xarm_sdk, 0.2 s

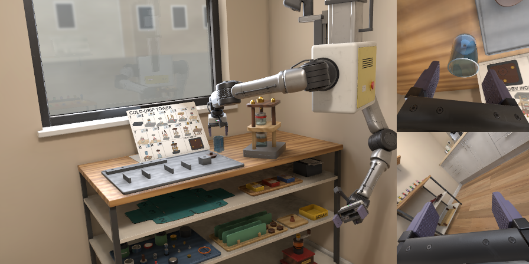R -97 238 682, -7 100 5, 85 8 -52, 94. L 660 19 914, 15 -21 -97, 80 60 -1, 76. Base. Camera -512 1635 1344, 62 -76 -21, -78 -62 -6
right.set_servo_cartesian([-97.5, 237.8, 681.5, -84.7, -58.4, -0.6])
right.set_gripper_position(850)
left.set_servo_cartesian([659.9, 19.0, 914.0, -179.7, 15.0, 126.9])
left.set_gripper_position(687)
base.move(0.0, 0.0, 0.0)

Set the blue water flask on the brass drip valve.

right.set_servo_cartesian([-97.5, 237.8, 681.6, -84.7, -58.4, -0.6])
left.set_servo_cartesian([662.4, 17.6, 903.0, -179.7, 15.0, 126.9])
base.move(0.2, -0.1, 0.0)
